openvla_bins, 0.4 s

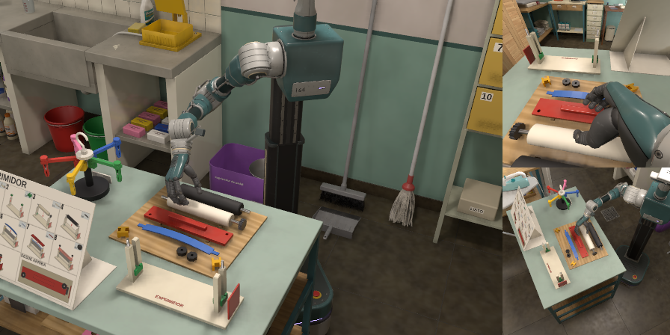R -190 91 1783, 46 87 21, -59 47 -66, 51, tips 15 14 124, 21 80 125, 4 80 125, -12 80 122, -28 83 109. Base. Camera 1171, 2 -83 -55

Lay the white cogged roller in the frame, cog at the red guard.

145 133 150 119 106 114 136 128 128 128 128 128 128 128 128 128 128 128 128 128 128 128 128 128 128
